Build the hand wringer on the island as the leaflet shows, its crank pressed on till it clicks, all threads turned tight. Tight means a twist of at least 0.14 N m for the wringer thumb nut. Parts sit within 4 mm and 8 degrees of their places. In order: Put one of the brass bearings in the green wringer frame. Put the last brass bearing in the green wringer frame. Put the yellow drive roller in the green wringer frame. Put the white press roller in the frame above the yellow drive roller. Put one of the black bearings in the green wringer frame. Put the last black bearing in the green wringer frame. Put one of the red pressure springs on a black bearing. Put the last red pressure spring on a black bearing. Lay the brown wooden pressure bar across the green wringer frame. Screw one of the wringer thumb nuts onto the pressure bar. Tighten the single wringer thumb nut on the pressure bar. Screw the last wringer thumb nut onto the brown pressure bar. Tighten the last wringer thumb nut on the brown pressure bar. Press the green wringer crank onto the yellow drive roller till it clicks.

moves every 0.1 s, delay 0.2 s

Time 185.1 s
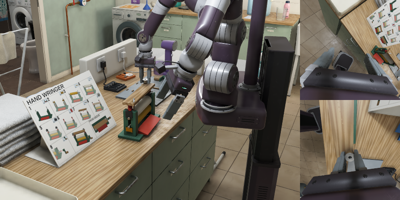C524 R494660670499600500402499522026e535548656 L510620511458589516482475595094e565530550

hold
R501500500500505500500
R501500500500511500500
R501500500500513501500
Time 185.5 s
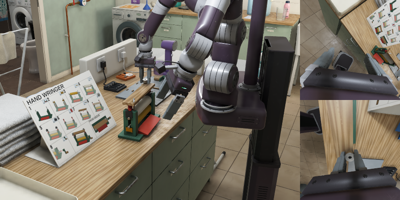C524 R494660670499600500403499523026e535548656 L510620511458589516482475595094e565530550

R501500500500513501500
R501500500500513500500
R501500500500513500500
R501500500500513501500
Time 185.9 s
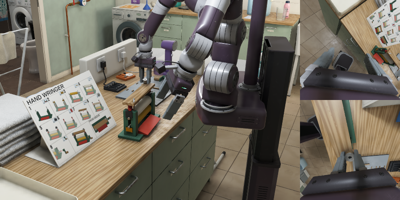C524 R494660670499600500409499542026e535548656 L510620511458589516482475595094e565530550

R501499500500514501500
R501499500500514500500
R501499500500513500500
R501499500500509501500
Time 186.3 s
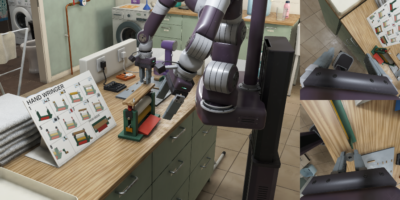C524 R494660670499600500419499559026e535548656 L510620511458589516482475595094e565530550

R501499500500496500500
hold
hold
hold
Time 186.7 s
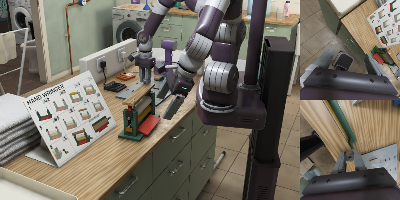C524 R494660670499600500422499563026e535548656 L510620511458589516482475595094e565530550

hold
R501499500500509500500
R501499500500518500500
R501499500500514500500
R501499500500506500500
